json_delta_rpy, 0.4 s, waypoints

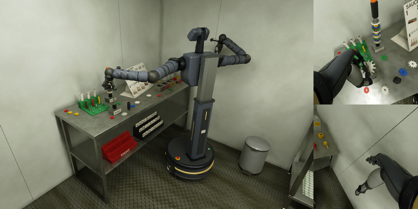R 330 -430 1184, 0 0 -100, 87 -50 0, 96, tips 15 -12 123, 21 106 124, 4 106 125, -13 107 122, -28 104 102. L 128 755 1019, 12 -33 -94, -87 -49 7, 20, tips 18 -23 107, 17 -70 107, 6 -45 62, -10 -43 55, -22 -42 51. Base. Camera -1304 966 1613, 82 -35 -46, -38 -92 2

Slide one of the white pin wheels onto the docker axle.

{"right": {"position": {"x": 0.1, "y": -0.2, "z": 0.8}, "thumb": {"thumb_x": 0.0, "thumb_y": 0.1, "thumb_z": 0.0}}, "left": {"position": {"x": 0.2, "y": -0.7, "z": -80.5}, "rotation": {"roll": 0.6, "pitch": -0.3, "yaw": 0.0}, "grip": 0.05, "thumb": {"thumb_x": 0.0, "thumb_y": -7.0, "thumb_z": -2.0}, "index": {"index_x": 1.0, "index_y": 7.0, "index_z": -2.0}, "middle": {"middle_x": 0.0, "middle_y": 0.2, "middle_z": 0.6}, "ring": {"ring_x": -0.2, "ring_y": -0.3, "ring_z": -0.2}, "little": {"little_x": 0.7, "little_y": 0.7, "little_z": 0.3}}}
